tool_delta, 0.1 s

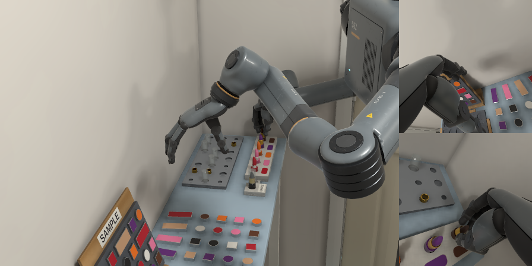R 183 775 1680, 0 100 -1, -45 1 89, 15, tips 17 31 123, 25 63 124, 6 63 124, -13 41 60. L -26 547 1093, 0 100 0, 100 0 6, 96, tips 17 13 122, 29 -106 123, 6 -107 125, -18 -107 121. Base. Camera 821, -2 42 91, 100 4 0

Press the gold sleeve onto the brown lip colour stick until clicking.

R501501495500500500494t500503500i500496500m500496500r500499507 L500500500 B500500500
